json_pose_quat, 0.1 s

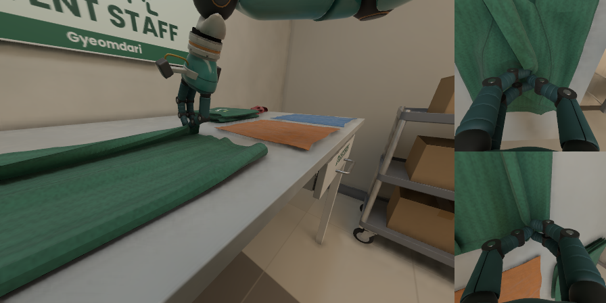R 526 -190 840, 43 7 -90, 89 15 44, 0, tips 0 -4 141, 12 8 144, -12 8 145. L 340 281 870, -5 -1 -100, -99 -16 5, 0, tips 0 3 142, 12 -8 145, -12 -1 143. Base. Head -34 20. Camera 166 -52 901, 78 -53 -34, -56 -83 0
{"right": {"position": [0.526, -0.190, 0.840], "rotation": [0.145, 0.631, 0.743, 0.170], "gripper": 0.000, "thumb": [0.000, -0.004, 0.141], "index": [0.012, 0.008, 0.144], "middle": [-0.012, 0.008, 0.145]}, "left": {"position": [0.340, 0.281, 0.870], "rotation": [0.019, 0.762, -0.647, -0.015], "gripper": 0.000, "thumb": [0.000, 0.003, 0.142], "index": [0.012, -0.008, 0.145], "middle": [-0.012, -0.001, 0.143]}, "base": [0.000, 0.000, 0.000], "head": [-0.598, 0.350]}

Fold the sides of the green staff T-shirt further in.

{"right": {"position": [0.523, -0.191, 0.835], "rotation": [0.144, 0.631, 0.743, 0.170], "thumb": [0.000, 0.011, 0.132], "index": [0.012, -0.006, 0.137], "middle": [-0.012, -0.008, 0.137]}, "left": {"position": [0.335, 0.280, 0.854], "rotation": [0.027, 0.762, -0.647, -0.020], "thumb": [0.000, -0.014, 0.132], "index": [0.012, 0.010, 0.137], "middle": [-0.012, 0.009, 0.137]}, "head": [-0.597, 0.351]}
